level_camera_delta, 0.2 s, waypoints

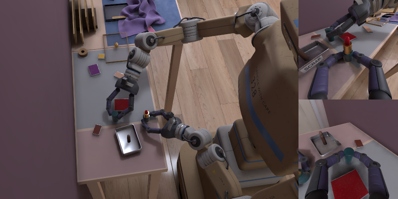R -99 1067 595, -37 45 -81, -91 0 42, 20, tips 0 -17 146, 0 19 146. L 23 1086 591, -77 34 53, 57 0 82, 20, tips 0 18 145, 0 -19 146. Base. Camera 1103, 2 85 53, 100 -3 0

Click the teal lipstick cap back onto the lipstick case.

R500470500499500500485t500513495i500482492 L500500500500500500486t500491496i500516494 B501500500
